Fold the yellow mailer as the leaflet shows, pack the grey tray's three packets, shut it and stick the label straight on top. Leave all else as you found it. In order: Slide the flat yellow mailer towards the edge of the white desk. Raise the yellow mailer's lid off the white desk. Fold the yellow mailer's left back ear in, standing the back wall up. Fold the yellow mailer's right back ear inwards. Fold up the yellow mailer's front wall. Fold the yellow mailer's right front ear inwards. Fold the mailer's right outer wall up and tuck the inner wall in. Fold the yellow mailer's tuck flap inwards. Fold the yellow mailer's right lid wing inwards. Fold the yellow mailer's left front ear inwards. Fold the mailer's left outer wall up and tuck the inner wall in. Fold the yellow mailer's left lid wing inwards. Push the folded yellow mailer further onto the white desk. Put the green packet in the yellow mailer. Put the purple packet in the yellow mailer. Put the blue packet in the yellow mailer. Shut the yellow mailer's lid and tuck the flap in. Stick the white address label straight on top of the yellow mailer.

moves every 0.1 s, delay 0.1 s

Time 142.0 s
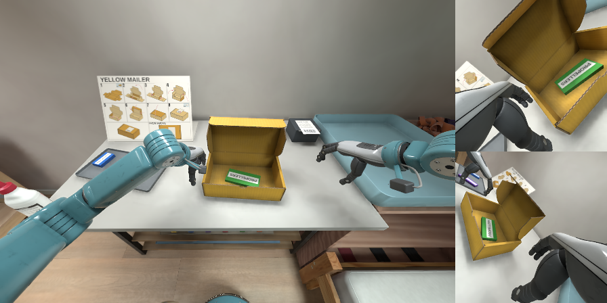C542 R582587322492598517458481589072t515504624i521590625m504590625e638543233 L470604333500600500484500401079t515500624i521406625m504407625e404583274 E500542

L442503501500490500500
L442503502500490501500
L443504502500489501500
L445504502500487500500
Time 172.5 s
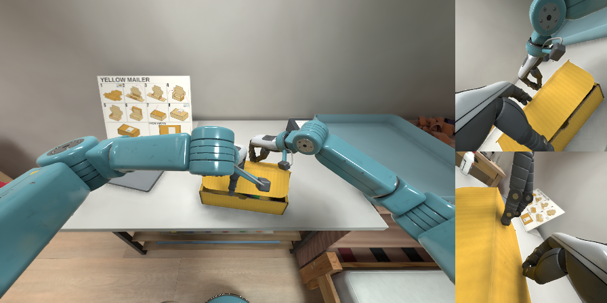C542 R527600345485598515433479571000t514543623i521551626m504550625e605576276 L509585314502600507471507404092t515507625i521401626m504399625e430556297 E500542

Rt504521491i498484493m501492496 L504491510502499499500i500499500
Rt505530484i498477488m501489494 L505493518504499499500
Ri497478488 L505498524505500499500
R500503500t504523488i496478489m500491495 L504501518504500499500
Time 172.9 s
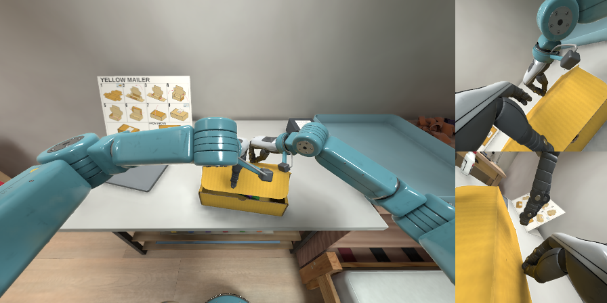C542 R527600344485598515433479571000t514547622i522550625m505550625e605576276 L511583320503599511472511405092t515507625i521400626m504399625e431554297 E500542

Rt504518492i498481492m500493496 L502501508
Rt504513494i498485493m500495497
Rt504509497i498488495m501497498
Rt504505499i499493498m500498499
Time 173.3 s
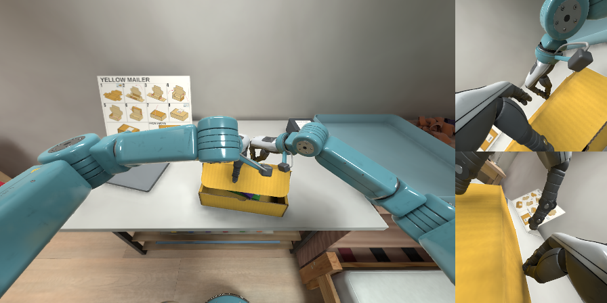C542 R527600344485598515433479571000t512545623i521547624m504550625e605576276 L511583323504599513472514405092t515507625i521400626m504399625e431555297 E500542

Rt504503499i500495498m500499499 L500502500
R501503497500500499500 L500506497502500499500e497501499
R500504495 L499510495503500499500
L499512497505500499500
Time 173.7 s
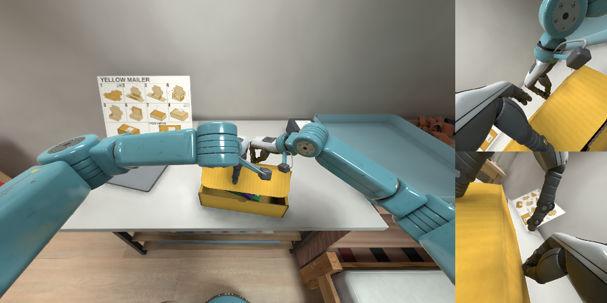C542 R527600344485598516433479571000t512543623i521547625m504550625e605576276 L511585323504599515472516405092t515507625i521400626m504399625e430555297 E500542

R500504498 L500513501508500498500
R500503499 L501514506511500496500
L501513510513501496500
L501511513513501496500
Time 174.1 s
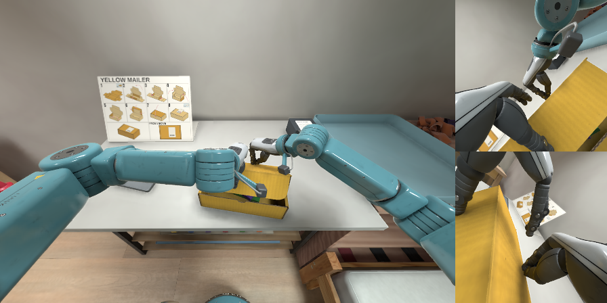C542 R527601343486598515433479571000t512543623i521547624m504550625e605577275 L511590324508596527473529408093t515508624i521400626m504399625e428559296 E500542

L501509512511500497500
hold
L500502503t500497500
Rt503505499i499498499m501498499
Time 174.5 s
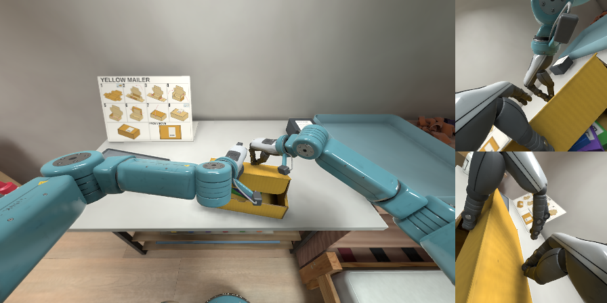C542 R527601343486598515433479571000t512543623i521547624m504550625e605577275 L512592328511592538474540412094t515509624i521400626m504399625e426563295 E500542

Rt503506499
Rt503505499i499499499 L500501501t500497501
R500501498500501500500t503504499 L500504500t500496501
R500502496500502500500m500498499 L500507498500502500500
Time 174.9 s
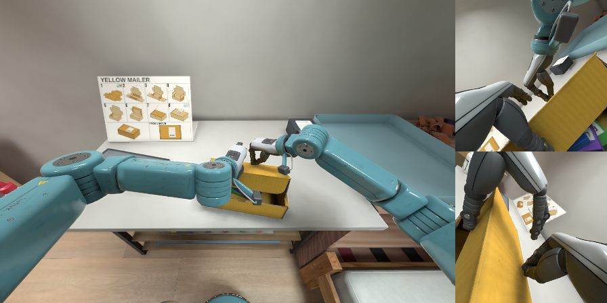C542 R527601343486598515433479571000t512543623i521548625m504550625e605577275 L512592328511592538474540412094t515508624i521400626m504399625e426563295 E500542

R500502495t504505499i500497499 L499509497499502500500t500496501
R500502495500501500500t504506498i500496498m500497498 L499510497498502500500e497501499
R500502496t504507498 L500510498497501501500
R500503497t504505499i499497499m500497499 L500509499497500501500
